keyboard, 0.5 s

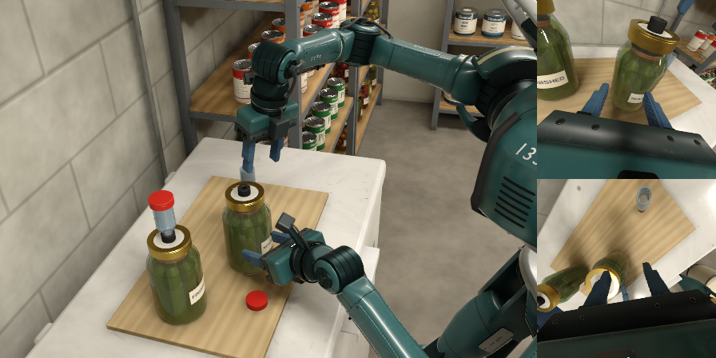R -42 580 908, -16 98 8, 77 7 63, 56. L -45 695 789, -60 37 71, 76 -3 65, 60. Base. Camera 797, -3 57 82, 100 5 0

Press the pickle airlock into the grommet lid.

R> d28 f27 w74 i7 q16 j9 L> a1 f10 s40 k11 q12 l12 x3
